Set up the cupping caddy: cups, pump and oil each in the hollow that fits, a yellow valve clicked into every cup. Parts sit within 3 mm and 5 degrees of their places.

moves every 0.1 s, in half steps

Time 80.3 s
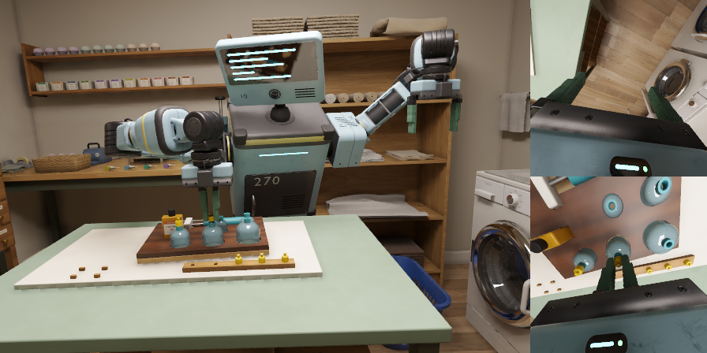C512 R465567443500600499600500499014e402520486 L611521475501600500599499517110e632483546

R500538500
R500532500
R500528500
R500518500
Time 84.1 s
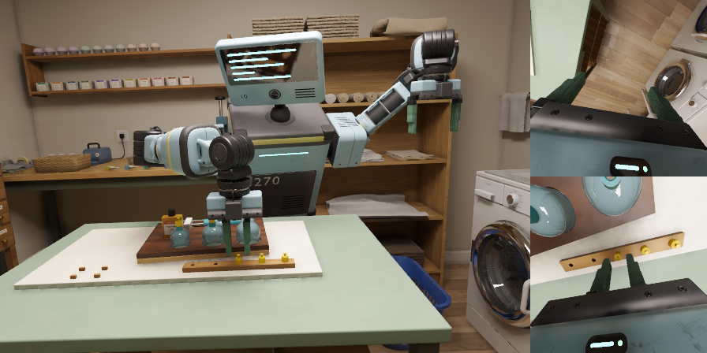C512 R482580421500600500600500499027e425525474 L611521474501600500599499517110e632483546

R498526500
R498518500
R500510500
R500506500
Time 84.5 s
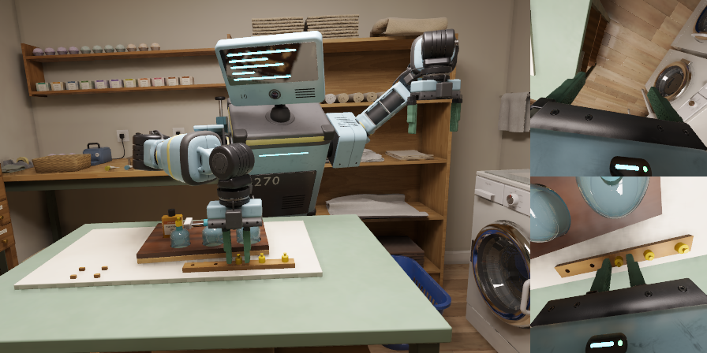C512 R481584422500600500600500499027e425527474 L611521474501600500599499517110e632483546

hold
hold
R500500500500500500473
hold
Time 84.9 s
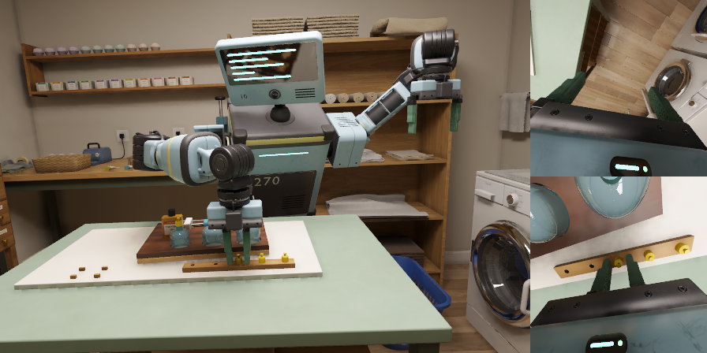C512 R481584422500600500600500499019e425527474 L611521474501600500599499517110e632483546

hold
hold
hold
hold
R500480500
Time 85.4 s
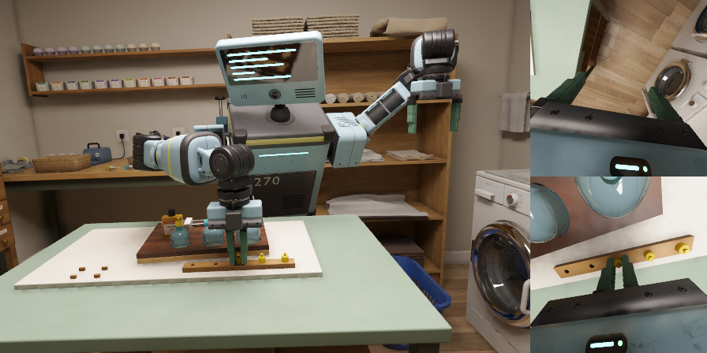C512 R481584422500600500600500499014e425527474 L611521474501600500599499517110e632483546

R500460502e500476502
R500448506e498468507
R494448516
R486454541
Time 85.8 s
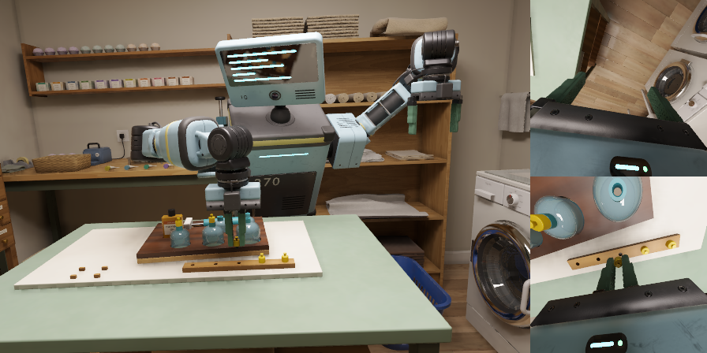C512 R481573424500600500600500499014e424522475 L611521474501600500599499517110e632484546

R479454563
R471470582
R467480591
R468484595
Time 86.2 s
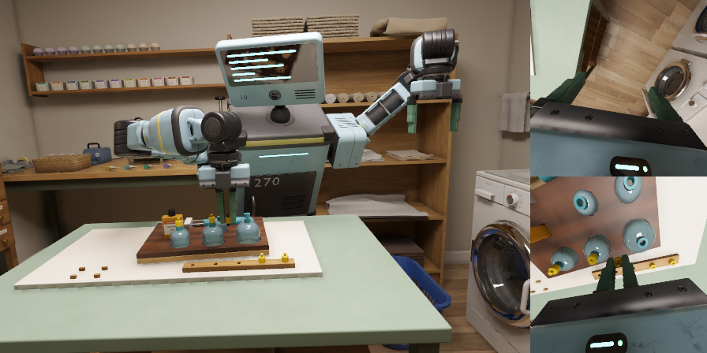C512 R474567442500600499600500499014e411519481 L611521474501600500599500517110e632483546

R470484594e443490537
R474486583e451490535
R476490570e460494531
R482494552
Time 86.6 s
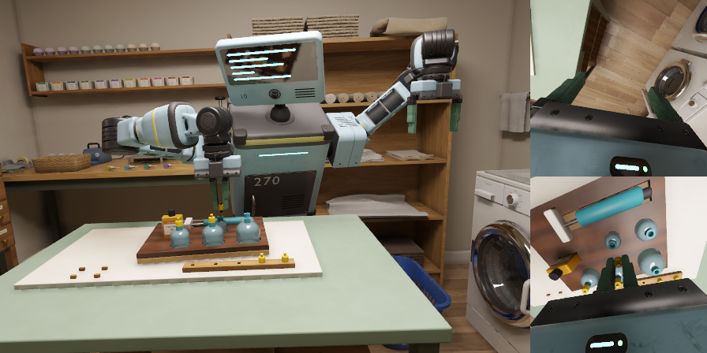C512 R469564459500600499600500499014e399517489 L611521474501600500599500517110e632483546

R486496534
R492506518
R498514507
R500514500
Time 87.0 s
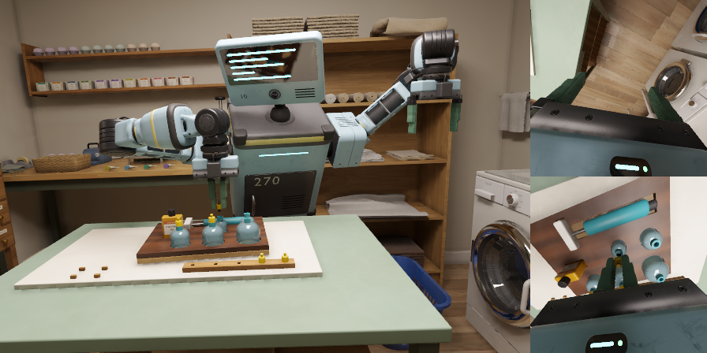C512 R468565463500600500600500499014e397518491 L611521474501600500599499517110e632483546

R502510500
hold
hold
R500500498
hold
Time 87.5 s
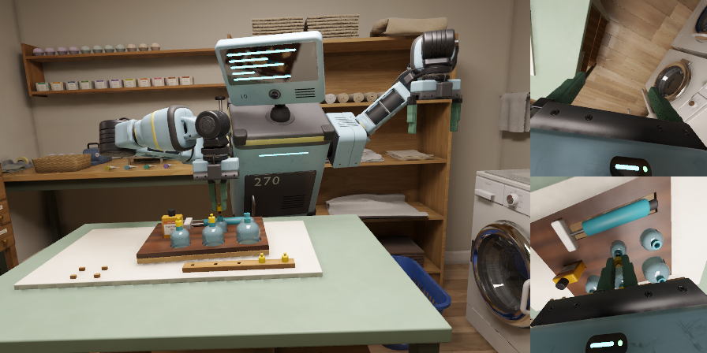C512 R468566463500600500600500499014e397519491 L611521474501600500599499517110e632483546

hold
hold
R500504500
R500508500
R500510500
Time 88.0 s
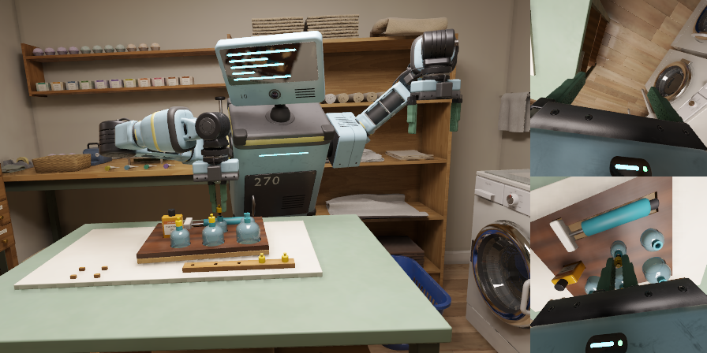C512 R468567463500600500600500499014e397519491 L611521474501600500599499517110e632483546

R500510500
R500510500
R500512500
R500518500
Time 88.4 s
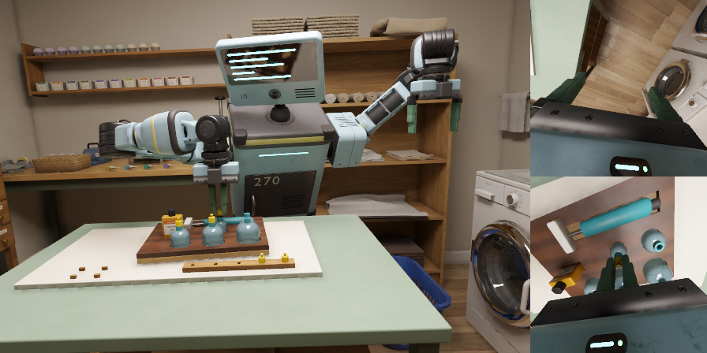C512 R468569463500600500600500499014e396520491 L611521474501600500599499517110e632483546

R500526500
R500532500
R500534500
R500532500
